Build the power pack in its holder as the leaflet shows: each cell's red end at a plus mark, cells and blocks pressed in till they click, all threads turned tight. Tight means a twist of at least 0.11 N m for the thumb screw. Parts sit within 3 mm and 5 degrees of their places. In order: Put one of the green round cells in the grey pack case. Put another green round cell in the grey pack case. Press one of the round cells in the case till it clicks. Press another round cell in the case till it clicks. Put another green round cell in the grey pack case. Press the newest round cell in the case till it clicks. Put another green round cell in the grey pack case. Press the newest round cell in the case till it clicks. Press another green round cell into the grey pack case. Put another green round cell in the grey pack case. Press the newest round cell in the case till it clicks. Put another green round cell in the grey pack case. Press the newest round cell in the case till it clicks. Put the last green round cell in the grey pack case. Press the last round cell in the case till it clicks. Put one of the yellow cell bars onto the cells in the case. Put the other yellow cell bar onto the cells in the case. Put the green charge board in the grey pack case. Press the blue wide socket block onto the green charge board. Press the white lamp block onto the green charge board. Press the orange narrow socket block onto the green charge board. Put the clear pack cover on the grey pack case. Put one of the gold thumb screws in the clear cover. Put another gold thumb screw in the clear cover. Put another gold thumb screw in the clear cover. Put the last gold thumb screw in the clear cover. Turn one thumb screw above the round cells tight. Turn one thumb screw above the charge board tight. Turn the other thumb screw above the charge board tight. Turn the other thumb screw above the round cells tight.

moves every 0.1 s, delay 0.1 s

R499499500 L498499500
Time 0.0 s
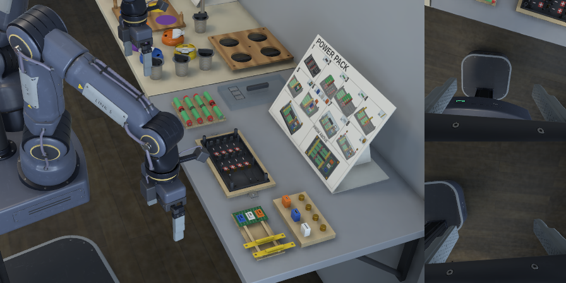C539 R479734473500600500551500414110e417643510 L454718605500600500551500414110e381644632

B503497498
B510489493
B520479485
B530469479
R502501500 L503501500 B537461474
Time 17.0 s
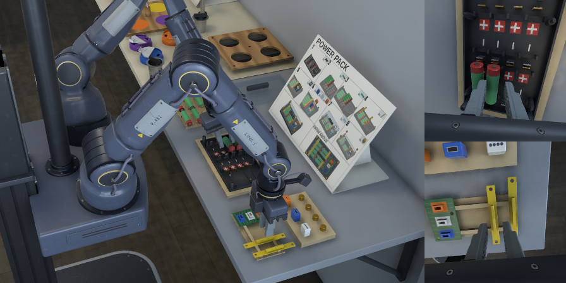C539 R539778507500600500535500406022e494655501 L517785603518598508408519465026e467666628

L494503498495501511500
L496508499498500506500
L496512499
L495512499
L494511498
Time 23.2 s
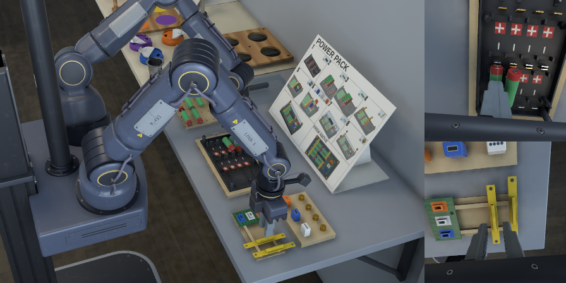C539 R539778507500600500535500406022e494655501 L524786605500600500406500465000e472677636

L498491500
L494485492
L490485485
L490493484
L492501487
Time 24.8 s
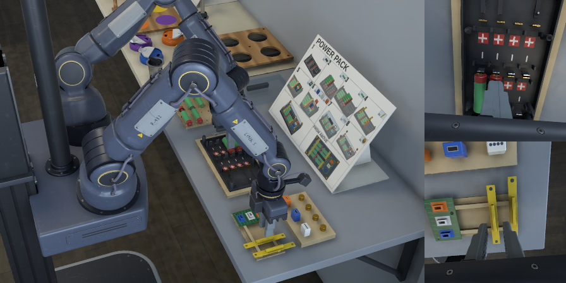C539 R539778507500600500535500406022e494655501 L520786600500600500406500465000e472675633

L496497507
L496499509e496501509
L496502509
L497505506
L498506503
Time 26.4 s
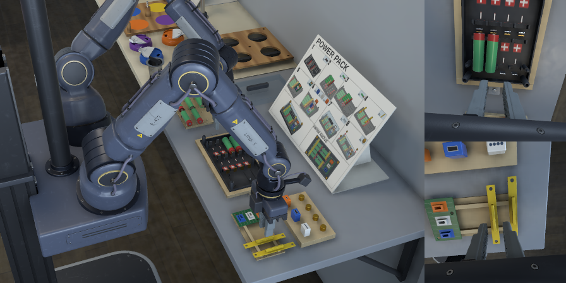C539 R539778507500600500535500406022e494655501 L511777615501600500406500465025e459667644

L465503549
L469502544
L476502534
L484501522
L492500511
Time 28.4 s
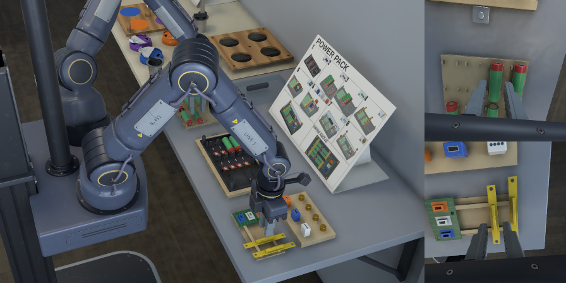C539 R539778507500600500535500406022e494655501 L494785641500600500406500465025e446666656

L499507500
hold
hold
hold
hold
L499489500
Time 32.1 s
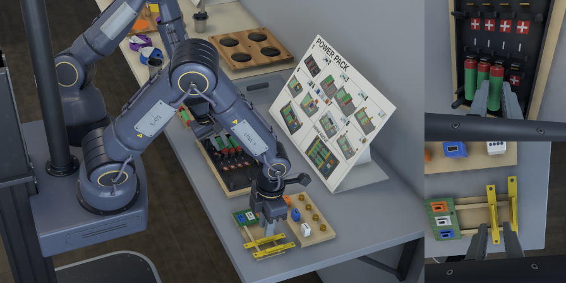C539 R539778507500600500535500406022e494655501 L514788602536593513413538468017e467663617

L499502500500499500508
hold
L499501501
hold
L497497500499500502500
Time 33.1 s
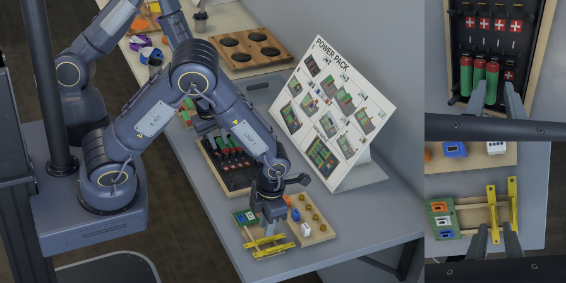C539 R539778507500600500535500406022e494655501 L511785602522597508409523465025e465663624

L493499497493501517500
L495502498495501511500
L497506499497500505500
L497510500499500502500
L498509500
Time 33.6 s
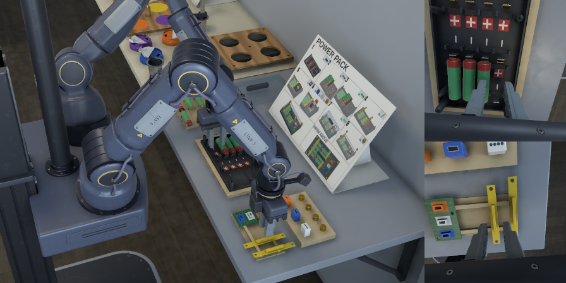C539 R539778507500600500535500406022e494655501 L509786601500600500406500465025e467670636

hold
hold
L499498500
L498489501
L495478507
L488472515
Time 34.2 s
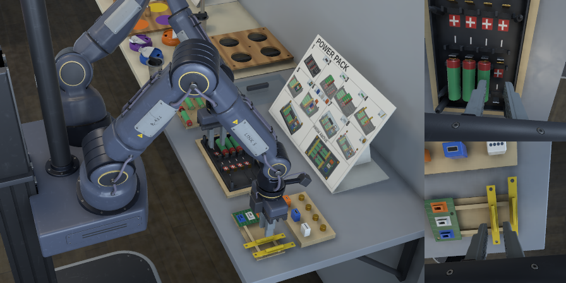C539 R539778507500600500535500406022e494655501 L509784601500600500406500465025e466670636

L479480529
L471492543
L467501550
L466502551
L468502547
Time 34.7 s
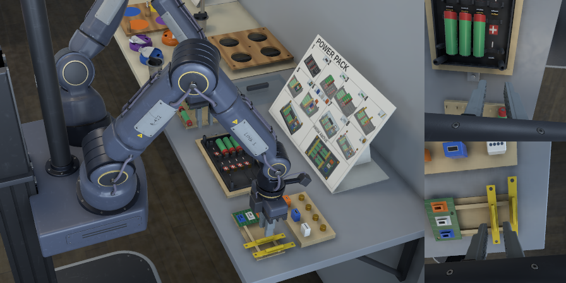C539 R539778507500600500535500406022e494655501 L499777617500600500406500465025e451662646

L470502543
L478502533
L485501522
L493500510
hold
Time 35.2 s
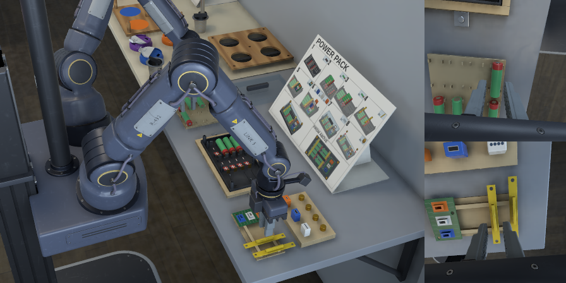C539 R539778507500600500535500406022e494655501 L486778637500600500406500465025e438660654

hold
hold
L499500500
hold
hold
L499500499
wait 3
L499505500
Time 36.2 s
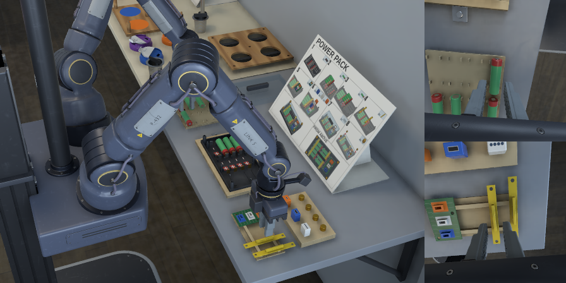C539 R539778507500600500535500406022e494655501 L486778638500600500406500465025e437660654

L499511500
L499517500
L499519500
L498518499
L499514499500500500475
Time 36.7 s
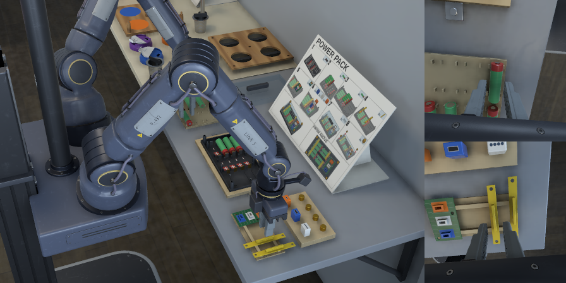C539 R539778507500600500535500406022e494655501 L486786638500600500406500465025e442663655

L499507500
hold
hold
hold
hold
L499489500
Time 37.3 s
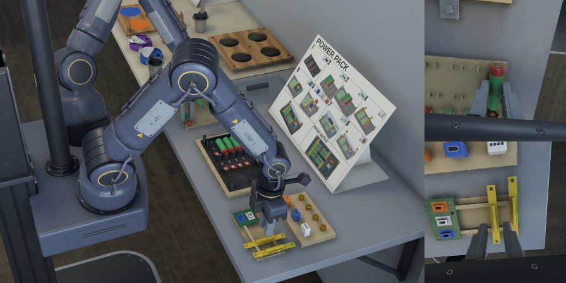C539 R539778507500600500535500406022e494655501 L485789638500600500406500465017e445665655

L500478498500500499500
L506470489501500497500
L513469478503500494500
L524479462505500489500
L532491448506500486500e525491467
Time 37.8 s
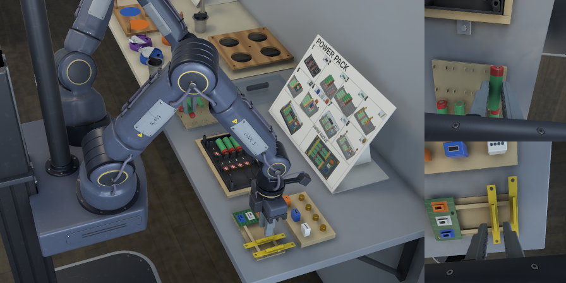C539 R539778507500600500535500406022e494655501 L491776629509600504407509465017e441657648

L537498440506500484500
L535500442506500484500
L529506450505500486500
L523513462503500489500
L512520480501500493500
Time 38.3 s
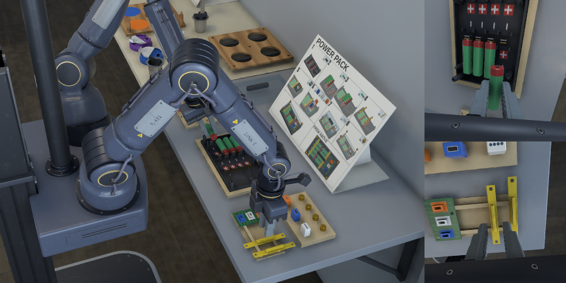C539 R539778507500600500535500406022e494655501 L506778604531594512412534467017e455656627

L504522493
L499514500
hold
hold
hold
hold
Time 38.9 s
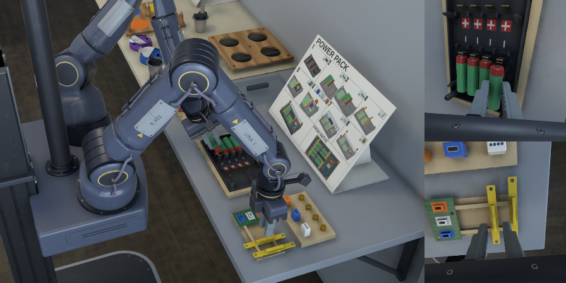C539 R539778507500600500535500406022e494655501 L508785600535593513413537468017e464660619

hold
hold
L500499501
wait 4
L500501501
L500503501
L500506501
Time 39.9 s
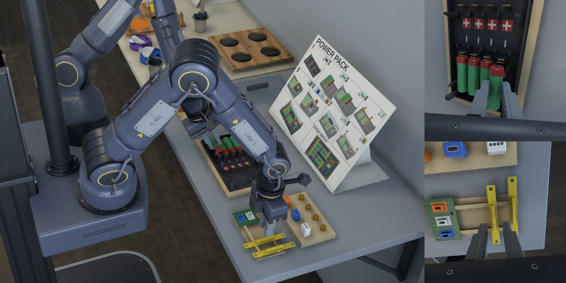C539 R539778507500600500535500406022e494655501 L509785600535593513413538467017e464661619

L499507500
L498507500500500500510
L499504500500500500508
hold
L499502501
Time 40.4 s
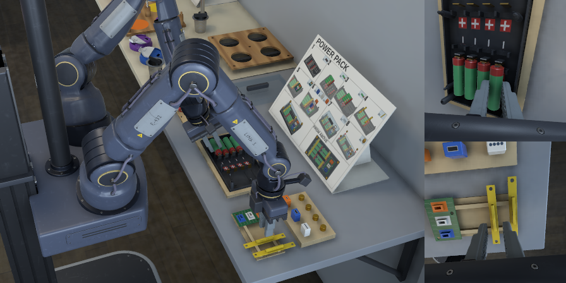C539 R539778507500600500535500406022e494655501 L509788600535593513413538468017e466663619

L499501501
L497498500500500501500
L495494500499500503500
L494492499497500508500e493498517
L493492498495500514500e495505531
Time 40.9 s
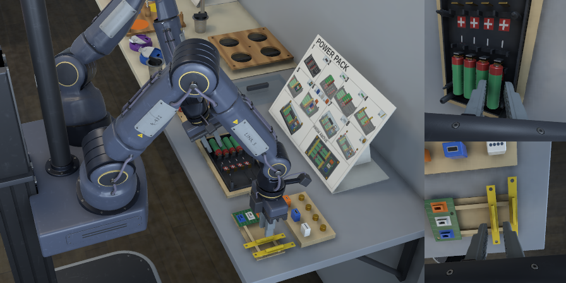C539 R539778507500600500535500406022e494655501 L508787600534593512413536467025e465662619

L492494498493500519500
L491496497491500521500
L493499497492500517500
L495502498495500511500
L497506499
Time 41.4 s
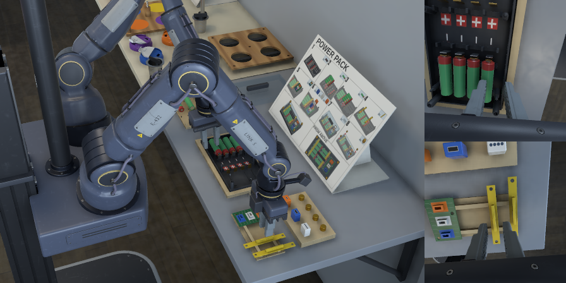C539 R539778507500600500535500406022e494655501 L505784599505600502407505465025e465668635

L497510500
L498509500
hold
hold
L498496500499500501500
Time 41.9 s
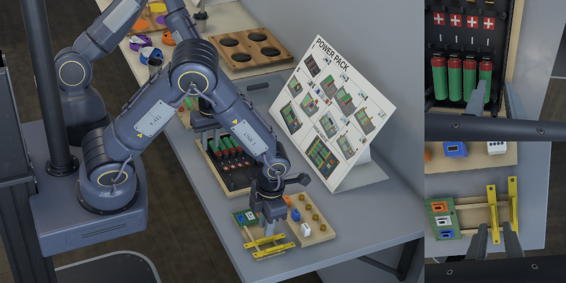C539 R539778507500600500535500406022e494655501 L504786599501600500406501465025e466670636

L498485502
L498475513
L498472528
L497483547
L497494561
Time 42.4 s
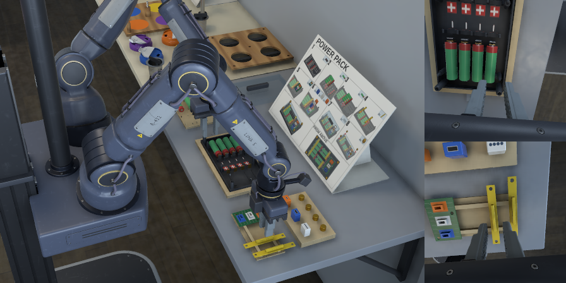C539 R539778507500600500535500406022e494655501 L504777606500600500406500465025e459666641

L497501567
L498502568
L497502567
L497502568
L497501565
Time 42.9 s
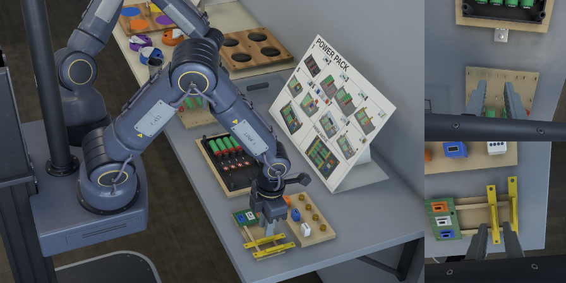C539 R539778507500600500535500406022e494655501 L504777641500600499406500465025e447667656

L497501561
L497501548
L498501532
L499500514
hold
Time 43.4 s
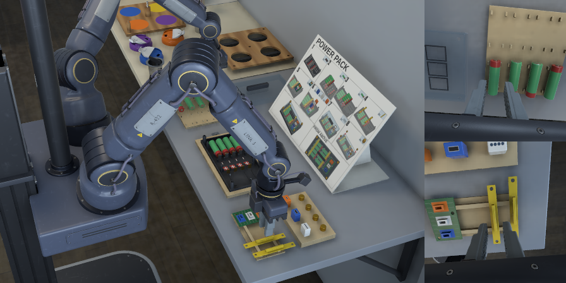C539 R539778507500600500535500406022e494655501 L504778666500600499406500465025e441672665

hold
hold
hold
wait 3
L500505499
L500511499
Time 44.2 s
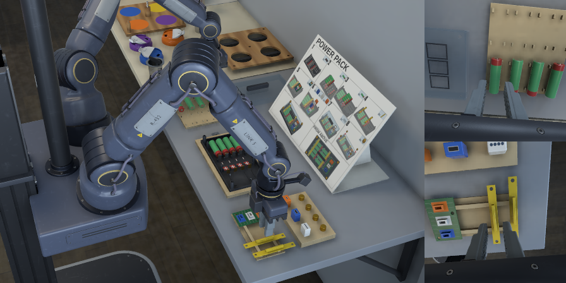C539 R539778507500600500535500406022e494655501 L504778666500600500406500465025e441672665

L499518499
L499519499
L499518499e507512506
L500514499501500500475e505510505
L499508500e503506502
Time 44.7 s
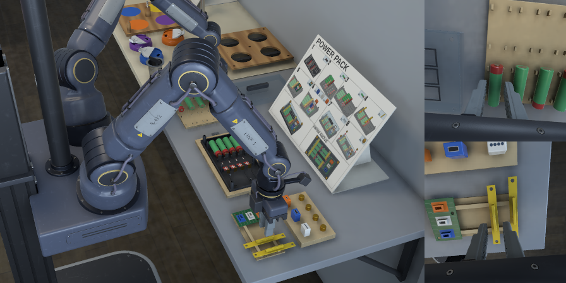C539 R539778507500600500535500406022e494655501 L504787666500600500406500465025e444676667

hold
hold
hold
hold
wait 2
L499490499
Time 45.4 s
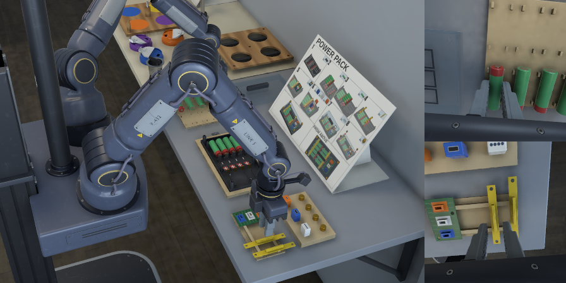C539 R539778507500600500535500406022e494655501 L504788666500600500406500465017e445678667

L500480498
L503470491
L507468479
L514477462
L519490447
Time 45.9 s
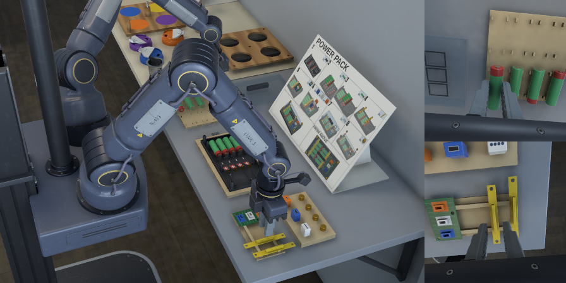C539 R539778507500600500535500406022e494655501 L505778662500600500406500465017e443672664

L522499439
L522499438
L522499437
L522499438
L521499440
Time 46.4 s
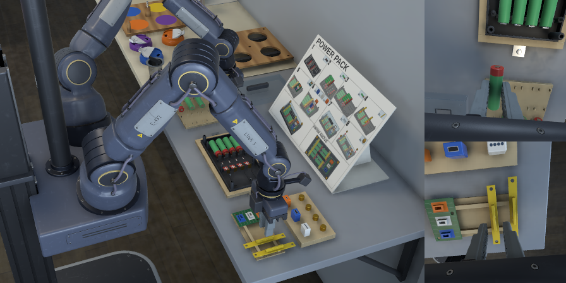C539 R539778507500600500535500406022e494655501 L516776632500600501406500465017e456671652

L522499438499501499500
L522499438e530512470
L521501440
L518507449
L513515461
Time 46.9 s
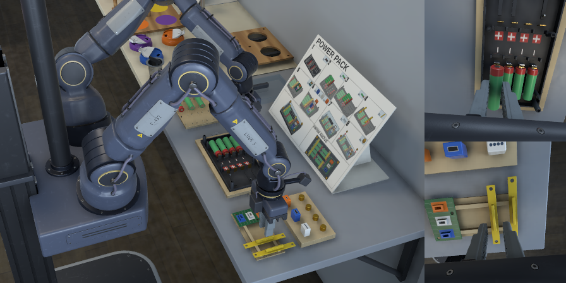C539 R539778507500600500535500406022e494655501 L527776600500600500406500465017e471675636

L507520479
L502520493
L499513501
hold
hold
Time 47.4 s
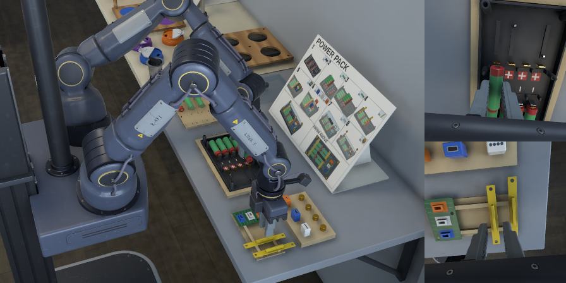C539 R539778507500600500535500406022e494655501 L531785589500600500406500465017e478682628

hold
hold
hold
L499499501
L499499502
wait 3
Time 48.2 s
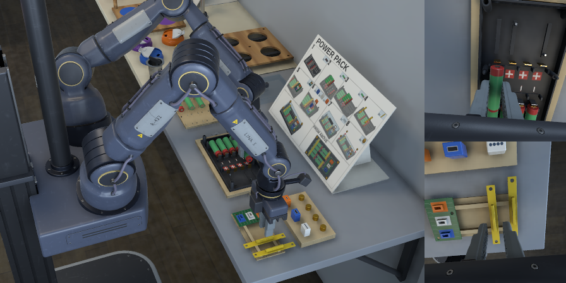C539 R539778507500600500535500406022e494655501 L531785589500600500406500465017e478682628

L498502500
L498506500
L499509500
L500510500500499500500
L499510501
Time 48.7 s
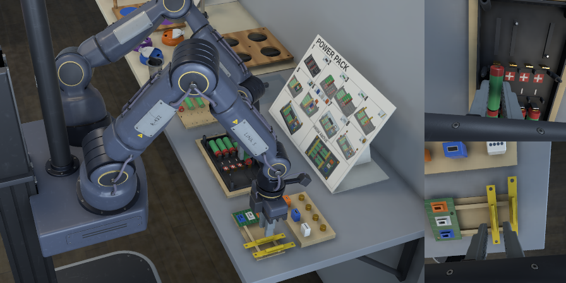C539 R539778507500600500535500406022e494655501 L531788589500600500406500465017e479683628

L498510500
hold
hold
L498502501
L498500501500500500510
L498499501500500500508
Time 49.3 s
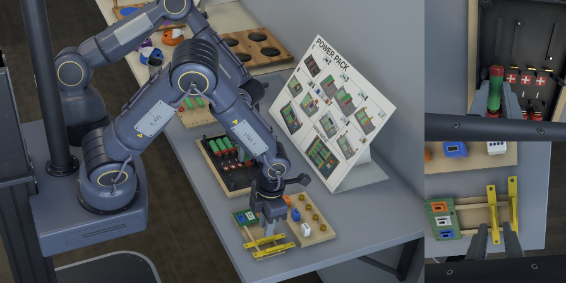C539 R539778507500600500535500406022e494655501 L531789589500600500406500465017e480684627

hold
L499499500
L499498500
L499490500
L498480501500499500500
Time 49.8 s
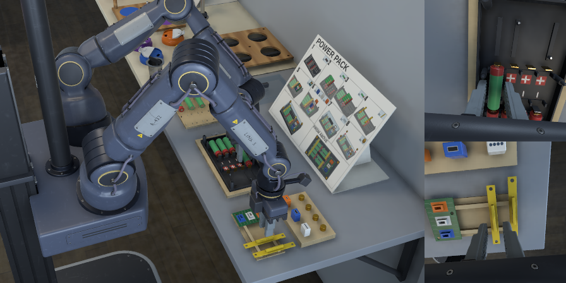C539 R539778507500600500535500406022e494655501 L530789589500600500406500465025e479684627

L496471505500493500500
L493468513500485500500
L487477525500471500500
L482490535500458500500
L479498540500451500500e480484515
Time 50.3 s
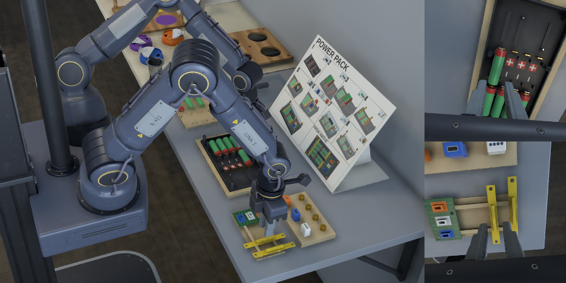C539 R539778507500600500535500406022e494655501 L528777595500600500417500444025e473674630

L478500542500449500500e480485514
L478501543499448500500e481485511
L478500541499449500500e482485507
L478500540500450500500e484488506
L478500541500449501500
